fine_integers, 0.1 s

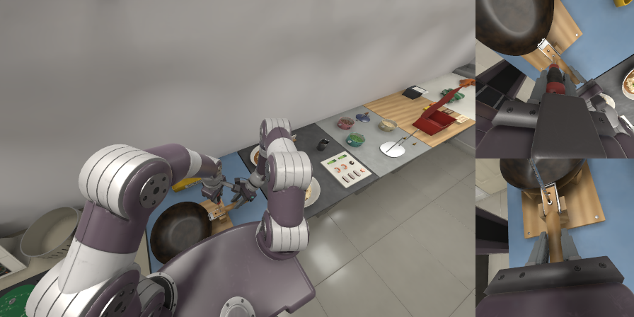R 301 -151 111, -10 69 -72, 99 1 -13, 27. L 305 -68 260, 1 0 -100, 60 -80 0, 31. Base. Camera 9 -33 892, 56 -25 -79, -41 -91 0
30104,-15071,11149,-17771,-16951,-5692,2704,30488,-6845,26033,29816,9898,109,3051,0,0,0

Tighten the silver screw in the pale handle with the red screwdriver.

30122,-15060,11236,-17752,-16976,-5705,1719,30338,-6953,25168,31150,3759,56,2112,0,-1,0
